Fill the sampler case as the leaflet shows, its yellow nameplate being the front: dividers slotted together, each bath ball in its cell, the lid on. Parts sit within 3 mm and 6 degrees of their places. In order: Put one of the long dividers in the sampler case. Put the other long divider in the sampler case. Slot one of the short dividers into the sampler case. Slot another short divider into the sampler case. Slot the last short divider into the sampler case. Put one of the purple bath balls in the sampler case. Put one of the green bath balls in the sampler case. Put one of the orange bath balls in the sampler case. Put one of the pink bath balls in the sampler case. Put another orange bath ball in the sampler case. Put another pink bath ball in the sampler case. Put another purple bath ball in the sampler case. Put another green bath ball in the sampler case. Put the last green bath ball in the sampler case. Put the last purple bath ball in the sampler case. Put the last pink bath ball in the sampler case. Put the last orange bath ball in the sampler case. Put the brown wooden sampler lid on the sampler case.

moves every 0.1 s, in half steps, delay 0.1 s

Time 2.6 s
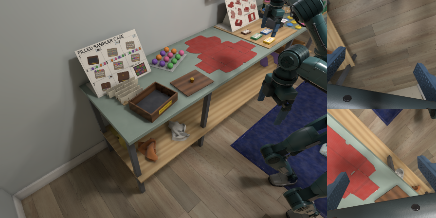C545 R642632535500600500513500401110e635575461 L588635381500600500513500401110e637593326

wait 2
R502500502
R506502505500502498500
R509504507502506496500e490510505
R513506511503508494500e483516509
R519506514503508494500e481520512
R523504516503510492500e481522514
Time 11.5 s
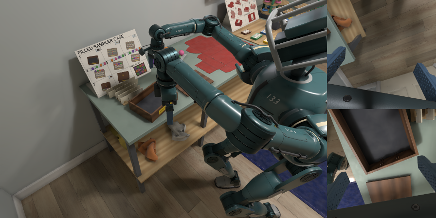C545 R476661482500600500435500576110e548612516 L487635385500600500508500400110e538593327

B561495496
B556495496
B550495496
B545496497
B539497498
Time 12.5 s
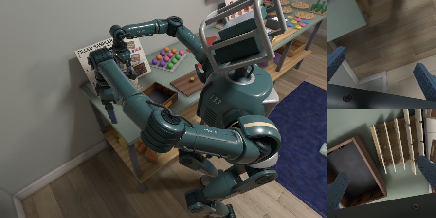C545 R440661485500600500437500577110e508612518 L449635387500600500507500400110e495593329

hold
hold
hold
hold
hold
R495512510500500500460 L506504482
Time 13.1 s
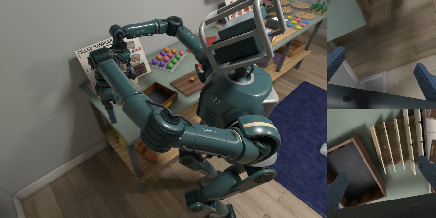C545 R440661485500600500437500577110e509612518 L449635388499600500507500400110e495593329

R486526523500500500460 L513506463
R476544540500500500460 L522510436
R469560554500498500460 L530514414
R469570559502498500460 L535518403
R469576556502498502460 L537518403e544512409
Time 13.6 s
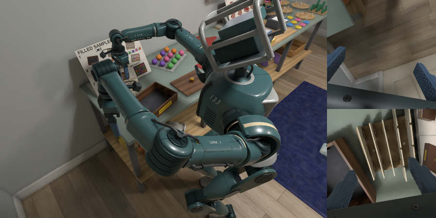C545 R434674496501600499436501577073e507618518 L455638369499600500507500400110e501595310

R474582548502498502460 L535516403e550514414
R481582536502500500460 L535516403e551520420
R488566519500500500465 L535518401500500498500e555526423
R493546507 L535518401e558528429
R498522502 L535516403
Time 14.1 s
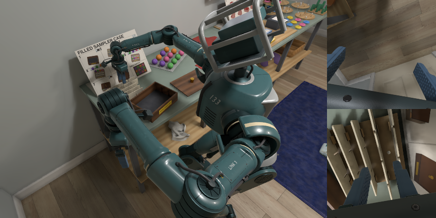C545 R430692504500600499435501576028e503625516 L465643343500600500506500400110e515601288

L532516408
L526514428
L516510453
L508504479
L503500492
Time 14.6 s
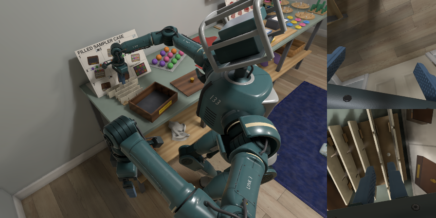C545 R430693504500600500435500576020e503625516 L471646326500600500506500400110e526608278

hold
hold
R498510498502500498500
R496520496
R494536495502500496500
R496546498
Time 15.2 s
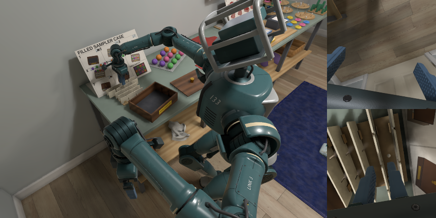C545 R429697503502600501435500576020e501626515 L471646326500600500506500400110e526608278

R498542498
R500528500
R500512500
hold
hold
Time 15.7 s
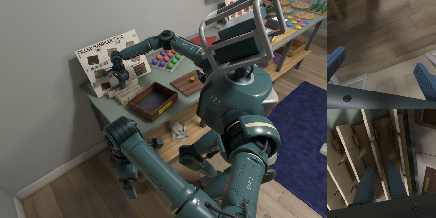C545 R429704503502600501435501576020e500629514 L471646326500600500506500400110e526608278

R500500500500500500480
hold
hold
hold
hold
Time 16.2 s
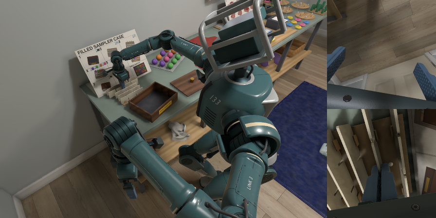C545 R429704503502600501435501576002e500629514 L471646326500600500506500400110e526608278

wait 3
R500480500
R500458498
R507434495
R519420490500498498500e519462512
R540430477500494498500
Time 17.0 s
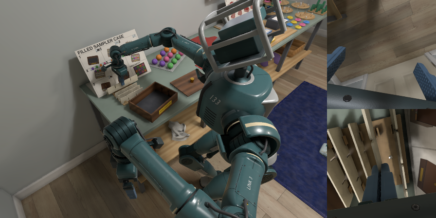C545 R430691502502600501435501576002e503623516 L471646326500600500506500400110e526608278

R562452461502492498500
R579476451502490496500
R587492445502490496500
R593502442500490496500
R594502440500488496500
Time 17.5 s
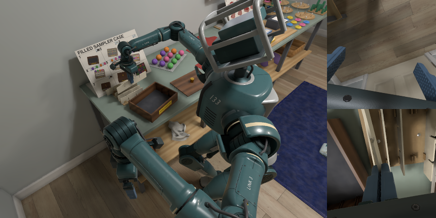C545 R454684488504600504428500569002e515621524 L471646326500600500506500400110e526608278

R594502440502488496500
R591502444502490496500e525502512
R572502456500492496500e517498508
R549502470500494496500
R525502484
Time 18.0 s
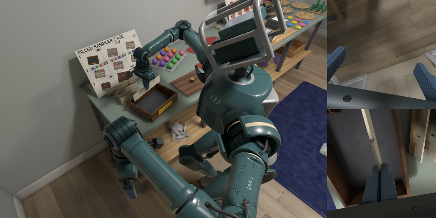C545 R472684477506600506422500563002e522622528 L471646326500600500506500400110e526608278

hold
hold
hold
R500510502
R498520502
R498524502
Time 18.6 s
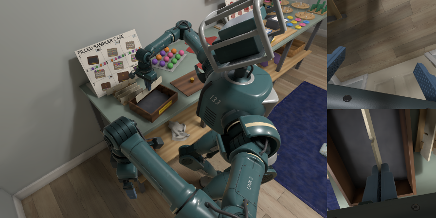C545 R473686477506600506422501563002e521623528 L471646326500600500506500400110e526608278

R498522500
R498520498
R497518494
R496516496498500504500
R498516500495500506500
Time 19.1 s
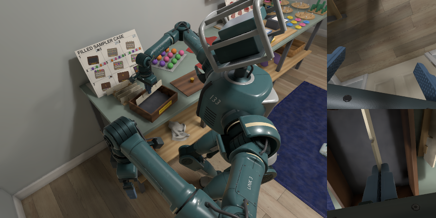C545 R472691476506600506422501563002e520624527 L471646326500600500506500400110e526608278

R500522502493500505500
R502530502494500503500
R502536502
R500538500
R500534500
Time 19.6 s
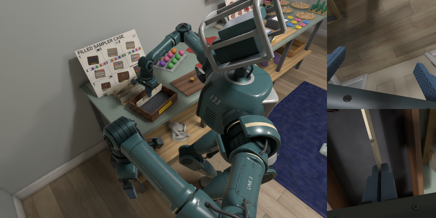C545 R472699476503600502422501563002e522627528 L471646326500600500506500400110e526608278

R500528500
R500518500
R500510500500500500518
hold
hold
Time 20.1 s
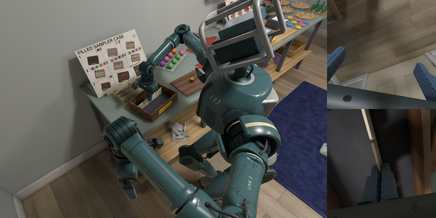C545 R472705476503600502422501563018e521628528 L471646326500600500506500400110e526608278

hold
hold
hold
R500480500
R496458502e510486505
R483444513500502500500e508482503
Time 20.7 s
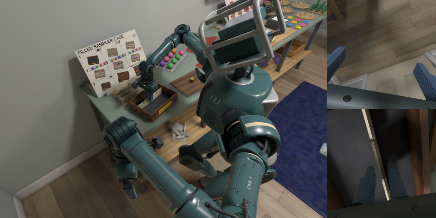C545 R472700476502600502422501563020e522627528 L471646326500600500506500400110e526607278

R464444527500504500500e500482498 L500502500
R438464543500506500500
R419488555500510500500
R410502562500510500500
R408502564502510500500
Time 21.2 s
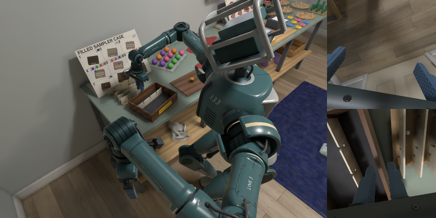C545 R455693488503600501427501568020e517624526 L471646326500600500506500400110e526608278

R408502564502510500500
R406502564500510502500
R408504564500510502500
R412504561502510502500
R430504548502508502500
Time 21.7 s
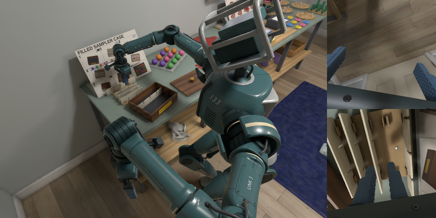C545 R430693505503600501434502575020e502625516 L471646326500600500506500400110e526608278

R453504532
R477502516502502500500
hold
hold
hold
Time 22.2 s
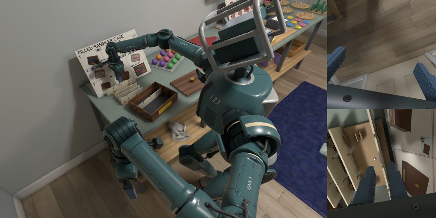C545 R424693509503600501435501576020e497626511 L471646326500600500506500400110e526608278

R498522502
R498542502
R498548500498500500500
R500542500
R500526500
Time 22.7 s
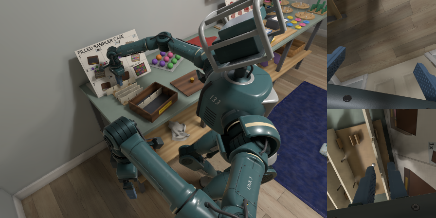C545 R423703509503600500435502576020e496630510 L471646326500600500506500400110e526608278

hold
hold
R500500500500500500480
R500500500
hold
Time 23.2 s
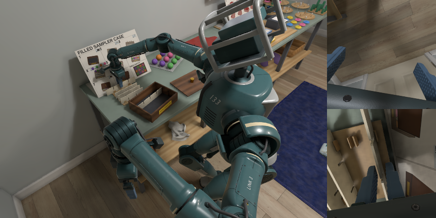C545 R423704509503600500435502576003e496631510 L471646326500600500506500400110e526608278

hold
hold
hold
R500482500e502484500
R502462500
R507434495
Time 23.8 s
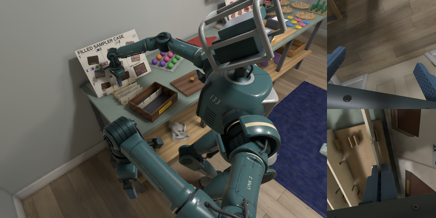C545 R424698509503600500435501576002e496628510 L471646326500600500506500400110e526607278

R515420489500498500500
R534428475500496500500
R555450463502494498500
R573474450502494498500
R581492441500494496500
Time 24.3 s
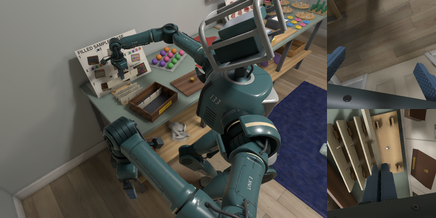C545 R435684501502600502433500574002e507621519 L471646326500600500506500400110e526607278

R588500437500492496500
R588500437500492496500
R588500437500492498500e538498521
R588502437500492498500
R590502436500492496500
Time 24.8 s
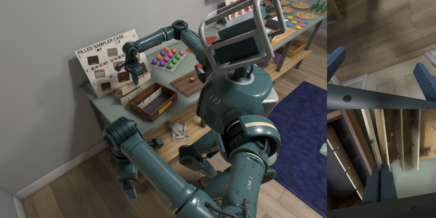C545 R458684485504600504427500569002e519621526 L471646326500600500506500400110e526608278

R590502436500492496500
R588502437500492496500
R583502441500494496500
R566502454500494496500
R545502468
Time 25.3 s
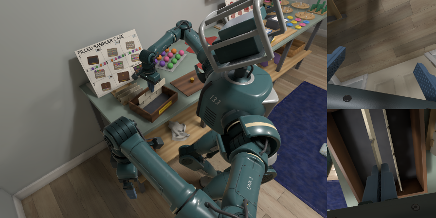C545 R481684469505600506423501563002e522622528 L471646326500600500506500400110e526608278

R523500484500498498500
hold
hold
hold
R498512500
R498524502
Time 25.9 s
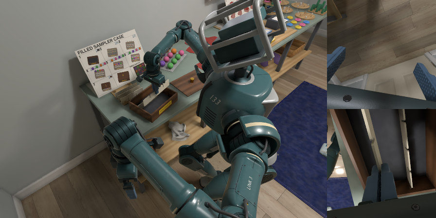C545 R483685468506600506422501563002e522622528 L471646326500600500506500400110e526608278

R498528502e496498498
R498524500e496496498
R496518496e490502495
R497518494e490502495
R496516498498500502500e500502500
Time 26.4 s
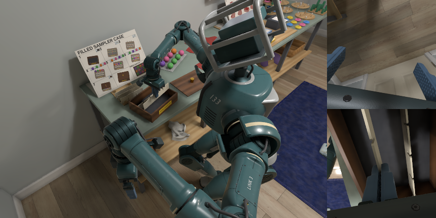C545 R483691468506600506422501563002e520622527 L471646326500600500507500400110e526608278

R498514500496500504500e509512507
R500522502493500505500e515514509
R502534502493500505500
R500538502
R498538502
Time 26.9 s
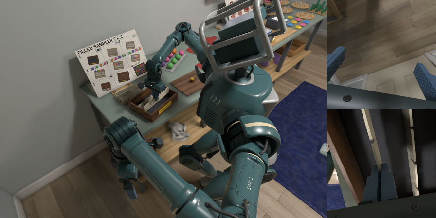C545 R483698468503600501422501563002e522626528 L471646326500600500506500400110e526608278

R498534502
R500528500
R500518500
R498510500500500500518
hold
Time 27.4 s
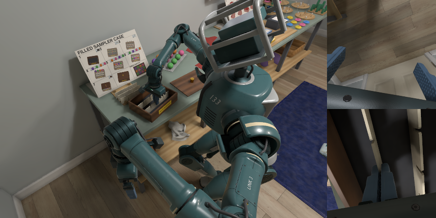C545 R483704468503600501422501563007e521627528 L471646326500600500506500400110e526608278

R500504500
hold
hold
hold
R500482500
R498462502
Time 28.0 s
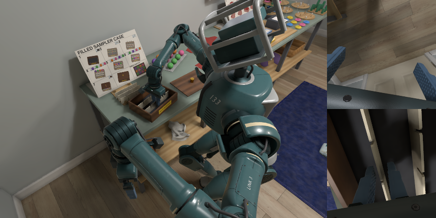C545 R483704468503600501422501563020e521627528 L471646326500600500506500400110e526608278

R487446507500502500500
R473442514500504500500
R445460527500508500500
R420484539500512500500e481484490
R410500544500514500500
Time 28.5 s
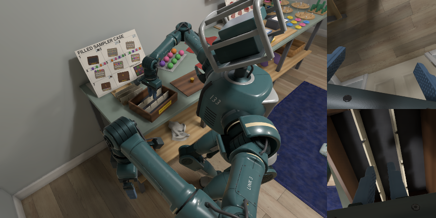C545 R471692473503600501426501567020e521624527 L471646326500600500506500400110e526607278

R408502544500512500500
R408504544500512500500
R412504542500512502500
R433504534500510502500
R456502522500508502500
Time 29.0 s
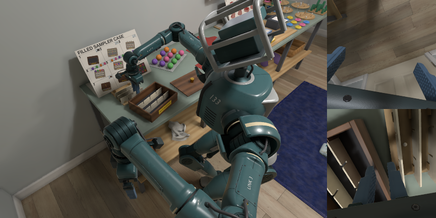C545 R450693484503600500434502575020e511623522 L471646326500600500506500400110e526607278

R477500510
R492500503502500500500
hold
hold
hold
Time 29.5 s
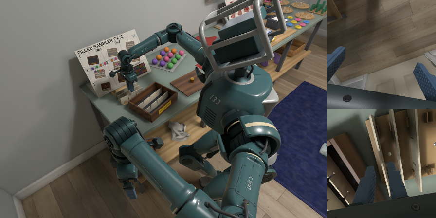C545 R445693486503600501435501576020e509623521 L471646326500600500506500400110e526607278

hold
R502500500
hold
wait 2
R500520502
R500542504
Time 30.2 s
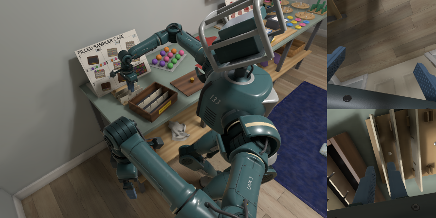C545 R445695486503600501435501576020e509623521 L471646326500600500506500400110e526607278

R498550502
R498542500e492506495
R500524500
R500508500
R500502500
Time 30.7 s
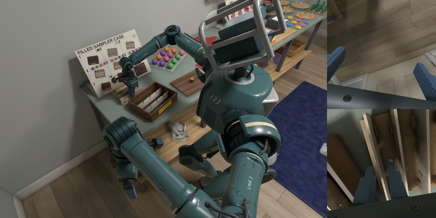C545 R445704486503600501435501576020e508625520 L471646326500600500506500400110e526607278

R500500500500500500480
hold
hold
hold
hold
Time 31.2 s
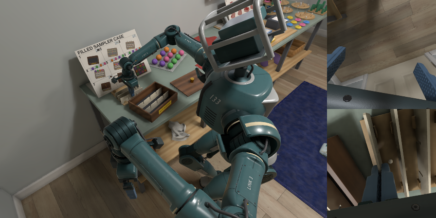C545 R445704486503600501435501576002e508625520 L471646326500600500506500400110e526607278

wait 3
R500482500
R502460500
R504438496
R509430491500504500500
R511444489500518500500
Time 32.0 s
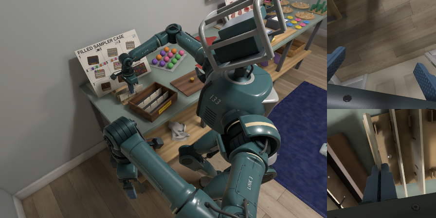C545 R446694486502600501435501576002e510622521 L471646326500600500506500400110e526607278

R513464487500530498500
R517478485500536496500
R520482482500536496500
R520486480500536498500e504488500
R522490478498536498500e506486501
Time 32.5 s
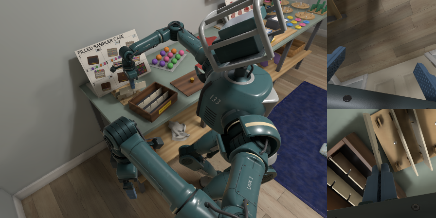C545 R450685482504600501460501592002e512619522 L471646326500600500506500400110e526607278

R522494478498538496500e502496500
R522496478498538496500e504500502
R524500476498536496500e504498502
R524500476498536498500e506494503
R524500476500536498500e504498502
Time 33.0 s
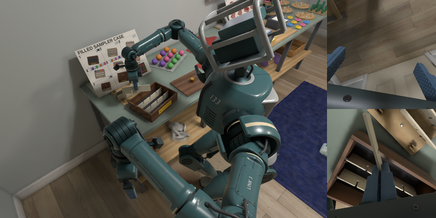C545 R457684475506600499498501600002e513618522 L471646326500600500506500400110e526607278

R522498478500536496500e504498502
R522500478498536496500
R522500476498538498500
R524500476498538498500
R524500476496536496500
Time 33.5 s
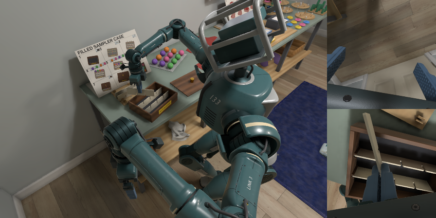C545 R463684469507600497529501596002e513618523 L471646326500600500506500400110e526608278

R522500476496536496500
R522500478498536498500
R520498480498534498500
R518498481498530498500
R511500487498518498500
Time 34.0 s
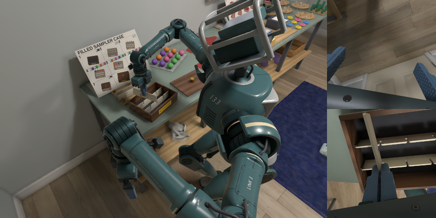C545 R469684463508599493559501581002e514618523 L471646326500600500506500400110e526608278

hold
hold
hold
R500512500502500500500
R500522500504500500500
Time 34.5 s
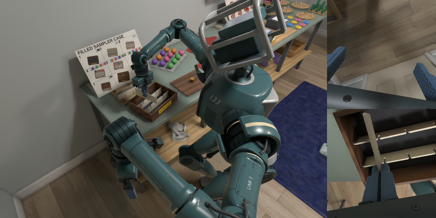C545 R470685462508599493563500578002e514619523 L471646326500600500506500400110e526608278

R500526500504500500500
R500524500e494496495
R498520502e496500498
R494516503e496502498
R496516504504500504500
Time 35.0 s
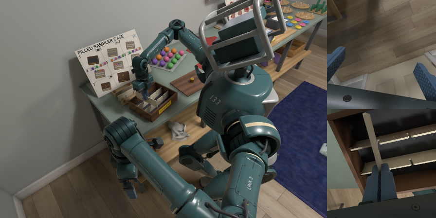C545 R469691463508600495563499578002e512619522 L471646326500600500506500400110e526608278

R500516500505500507500
R502524498507500509500
R502532498505500508500
R502536498504500504500
R500538500
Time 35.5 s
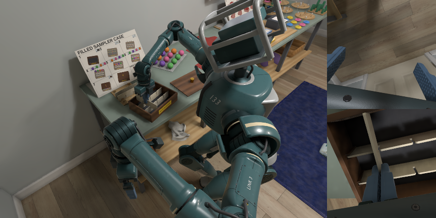C545 R469699462501600500563499578002e511620521 L471646326500600500506500400110e526608278

R500536500
R500536500
R500540500
R500542500500502498518
hold
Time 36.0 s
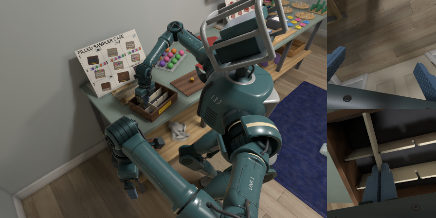C545 R470701462501600500563499578007e510621521 L471646326500600500506500400110e526608278

hold
hold
hold
hold
hold
